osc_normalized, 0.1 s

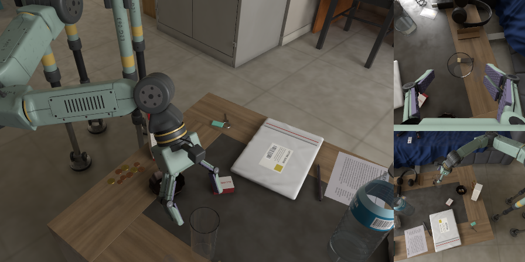R 705 397 167, 39 34 -86, 65 -76 0, 102. Camera 1093 398 719, -74 -1 -67, -2 100 1

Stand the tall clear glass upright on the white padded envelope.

[0.030, 0.025, -0.084, 0.000, 0.000, 0.000, -0.65]
